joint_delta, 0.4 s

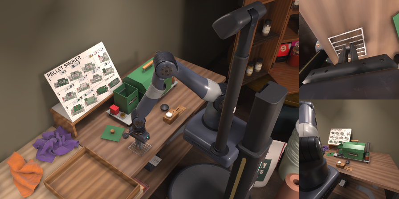R joints -51 58 94 -1 27 -45, 326 330 20, 1 0 -100, 99 11 1, 11. Torso joints 580. Base. Camera -446 1014 1278, 53 -53 -66, -71 -70 -1

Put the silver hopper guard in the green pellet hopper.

R544414505502579455489 B500500500
